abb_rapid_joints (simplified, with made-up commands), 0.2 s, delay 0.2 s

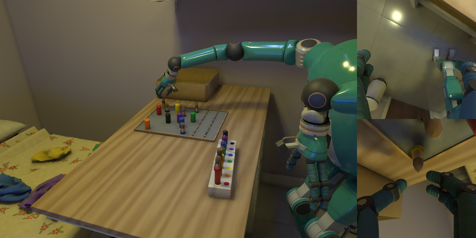R joints 96 61 -82 43 69 -67 -19, 699 -547 867, 27 -48 -84, 86 51 -1, 28, tips 0 -23 145, 12 22 146, -12 22 146. L joints 112 109 -87 125 -75 83 -51, 376 378 955, 0 0 -100, 0 -100 0, 126, tips 0 75 145, 12 -74 147, -12 -74 147. Torso joints 420. Camera 706 899 1411, -5 -90 -44, -100 8 -4
T_ROB_R: MoveAbsJ [96.1,60.8,-82.0,42.8,68.5,-66.6,-18.8], v10, fine, tool0;
T_ROB_R: g_MoveTo 27.8;
T_ROB_R: Set_thumb [0.0,-22.8,145.2];
T_ROB_R: Set_index [11.5,22.1,146.2];
T_ROB_R: Set_middle [-11.5,22.0,146.3];
T_ROB_L: MoveAbsJ [112.2,109.4,-87.4,125.0,-75.3,83.2,-51.3], v10, fine, tool0;
T_ROB_L: g_MoveTo 126.1;
T_ROB_L: Set_thumb [0.0,75.1,145.5];
T_ROB_L: Set_index [11.5,-74.0,146.6];
T_ROB_L: Set_middle [-11.5,-74.0,146.6];
Set_torso [419.7];

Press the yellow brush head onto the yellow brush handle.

T_ROB_R: MoveAbsJ [95.4,59.4,-81.9,40.9,68.3,-65.5,-18.9], v60, fine, tool0;
T_ROB_R: g_MoveTo 26.1;
T_ROB_R: Set_thumb [0.0,-20.3,144.7];
T_ROB_R: Set_index [11.5,20.7,145.8];
T_ROB_R: Set_middle [-11.5,20.7,145.8];
T_ROB_L: MoveAbsJ [112.2,109.4,-87.5,124.9,-75.3,83.2,-51.4], v10, fine, tool0;
